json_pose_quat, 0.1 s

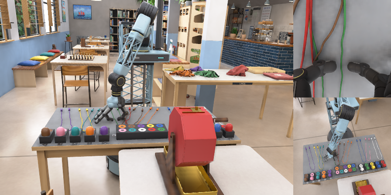R 605 -311 3, -6 -3 -100, 1 -100 3, 23, tips 0 -24 157, 30 125 157, 0 22 160, -30 123 159. Base. Camera 1984 -549 614, -91 29 -31, 30 95 4
{"arm": {"position": [0.605, -0.311, 0.003], "rotation": [0.013, 1.000, 0.006, -0.028], "gripper": 0.023, "thumb": [0.000, -0.024, 0.157], "index": [0.030, 0.125, 0.157], "middle": [0.000, 0.022, 0.160], "ring": [-0.030, 0.123, 0.159]}, "base": [0.000, 0.000, 0.000]}

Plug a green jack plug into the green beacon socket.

{"arm": {"position": [0.605, -0.311, 0.001], "rotation": [0.014, 0.999, 0.006, -0.028], "gripper": 0.015, "thumb": [0.000, -0.021, 0.158], "middle": [0.000, 0.019, 0.160], "ring": [-0.030, 0.125, 0.157]}}
